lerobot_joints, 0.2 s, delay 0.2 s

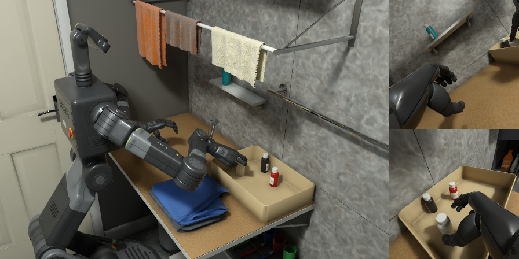R joints 51 49 -72 108 7 -83 148, 550 -267 906, 65 23 -72, 33 -94 0, 66, tips 15 6 124, 24 87 126, 6 87 125, -10 40 66, -21 39 60. L joints 59 34 -110 132 -34 -94 99, 388 51 926, 66 -11 -74, -73 13 -67, 50, tips 15 -14 124, 21 -79 125, 4 -80 125, -13 -80 122, -27 -82 109. Torso joints 331. Base. Camera -346 -1392 1806, 46 76 -46, 85 -52 -1
{"right_j1.pos": 51.1, "right_j2.pos": 48.7, "right_j3.pos": -71.7, "right_j4.pos": 108.2, "right_j5.pos": 6.9, "right_j6.pos": -83.0, "right_j7.pos": 148.2, "right_grip.pos": 68, "right_thumb_x.pos": 15.1, "right_thumb_y.pos": 6.1, "right_thumb_z.pos": 124.5, "right_index_x.pos": 23.9, "right_index_y.pos": 86.7, "right_index_z.pos": 125.6, "right_middle_x.pos": 5.9, "right_middle_y.pos": 86.6, "right_middle_z.pos": 124.8, "right_ring_x.pos": -9.5, "right_ring_y.pos": 39.8, "right_ring_z.pos": 65.9, "right_little_x.pos": -21.0, "right_little_y.pos": 38.8, "right_little_z.pos": 59.7, "left_j1.pos": 59.0, "left_j2.pos": 34.3, "left_j3.pos": -109.8, "left_j4.pos": 131.7, "left_j5.pos": -33.5, "left_j6.pos": -94.2, "left_j7.pos": 98.5, "left_grip.pos": 52, "left_thumb_x.pos": 14.8, "left_thumb_y.pos": -14.1, "left_thumb_z.pos": 124.0, "left_index_x.pos": 21.0, "left_index_y.pos": -79.2, "left_index_z.pos": 125.4, "left_middle_x.pos": 4.2, "left_middle_y.pos": -79.7, "left_middle_z.pos": 125.0, "left_ring_x.pos": -12.8, "left_ring_y.pos": -80.3, "left_ring_z.pos": 121.5, "left_little_x.pos": -27.4, "left_little_y.pos": -81.9, "left_little_z.pos": 109.3, "t1.pos": 330.5, "forward.pos": 0.0, "left.pos": 0.0, "turn_left.pos": 0.0}

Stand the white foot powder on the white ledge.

{"right_j1.pos": 49.9, "right_j2.pos": 44.3, "right_j3.pos": -72.1, "right_j4.pos": 100.3, "right_j5.pos": 4.4, "right_j6.pos": -79.0, "right_j7.pos": 148.6, "right_grip.pos": 68, "right_thumb_x.pos": 15.9, "right_thumb_y.pos": 5.8, "right_thumb_z.pos": 124.4, "right_index_x.pos": 23.8, "right_index_y.pos": 86.9, "right_index_z.pos": 125.6, "right_middle_x.pos": 5.9, "right_middle_y.pos": 86.1, "right_middle_z.pos": 124.9, "right_ring_x.pos": -9.6, "right_ring_y.pos": 39.7, "right_ring_z.pos": 65.8, "right_little_x.pos": -20.8, "right_little_y.pos": 38.7, "right_little_z.pos": 59.7, "left_j1.pos": 59.0, "left_j2.pos": 34.3, "left_j3.pos": -109.8, "left_j4.pos": 131.6, "left_j5.pos": -33.6, "left_j6.pos": -94.2, "left_j7.pos": 98.6, "left_grip.pos": 53, "left_thumb_x.pos": 15.5, "left_thumb_y.pos": -13.5, "left_thumb_z.pos": 124.4, "left_index_x.pos": 21.1, "left_index_y.pos": -79.8, "left_index_z.pos": 125.5, "left_middle_x.pos": 4.2, "left_middle_y.pos": -79.5, "left_middle_z.pos": 125.0, "left_ring_x.pos": -12.7, "left_ring_y.pos": -80.3, "left_ring_z.pos": 121.5, "left_little_x.pos": -27.4, "left_little_y.pos": -82.1, "left_little_z.pos": 109.3, "t1.pos": 330.9, "forward.pos": 0.0, "left.pos": 0.1, "turn_left.pos": 0.0}
